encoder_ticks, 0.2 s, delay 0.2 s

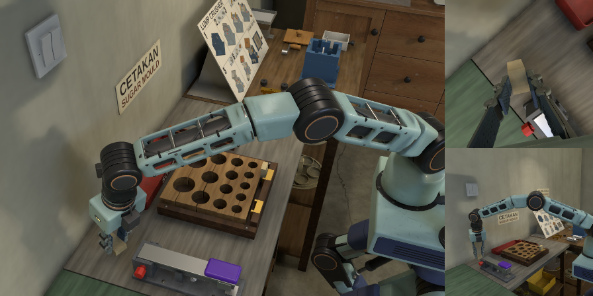R joints -40 58 -12 50 -3 65 60, 643 350 72, 24 -11 -97, -42 -91 0, 29. Torso joints 271. Base. Camera 250 875 881, 21 -73 -65, -95 -30 3
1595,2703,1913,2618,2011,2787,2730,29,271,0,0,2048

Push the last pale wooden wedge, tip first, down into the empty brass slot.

1593,2568,1893,2795,2009,2754,2751,20,271,0,0,2048
